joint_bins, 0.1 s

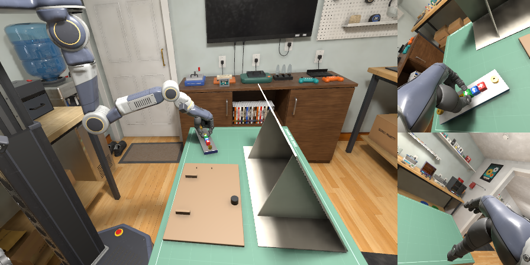R joints 59 96 -135 128 -23 -74 127, 485 -237 250, 64 -5 -77, 76 -6 64, 96, tips 15 -12 123, 21 106 124, 4 106 125, -13 107 122, -28 104 102. L joints 49 2 -15 100 -2 -63 6, 420 423 46, 3 0 -100, -79 -62 -2, 2, tips 15 -35 124, 16 -60 125, 7 -45 63, -10 -43 56, -22 -42 51. Torso joints 689. Base. Camera 734 -234 471, -40 77 -49, 90 43 -7

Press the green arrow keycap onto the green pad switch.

128 128 128 128 128 128 128 255 128 128 128 128 128 128 128 128 128 128 128 128 128 128 128 128 128 128 127 128 129 128 0 128 128 128 128 128 128 128 128 128 128 128 128 128 128 128 128 128 128 128
